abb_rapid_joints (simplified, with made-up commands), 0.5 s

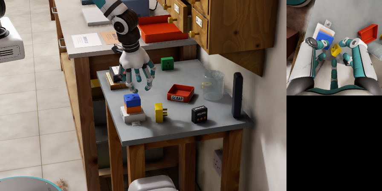R joints 44 38 97 17 40 -22, 513 -376 134, 20 6 -98, 81 -57 13, 55, tips 0 -36 147, 34 -11 147, 21 28 147, -21 28 147, -33 -11 147. Torso joints 723. Base. Camera -78 -1810 872, 35 82 -45, 92 -40 -3
MoveAbsJ [44.3,37.8,97.3,16.8,40.2,-22.0], v10, fine, tool0;
g_MoveTo 54.7;
Set_thumb [0.0,-36.0,147.0];
Set_index [33.6,-10.7,146.8];
Set_middle [20.6,28.5,146.8];
Set_ring [-20.6,28.2,146.8];
Set_little [-33.1,-11.0,146.8];
Set_torso [723.3];
Set_base [0.0,0.0,0.0];

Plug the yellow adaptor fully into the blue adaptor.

MoveAbsJ [47.1,38.5,99.0,43.5,32.7,-15.4], v300, fine, tool0;
g_MoveTo 96.5;
Set_thumb [0.0,-57.3,147.1];
Set_index [54.4,-18.1,147.0];
Set_middle [33.7,47.1,147.0];
Set_ring [-33.9,46.9,146.9];
Set_little [-54.6,-17.4,146.9];
Set_base [0.1,0.0,0.0];
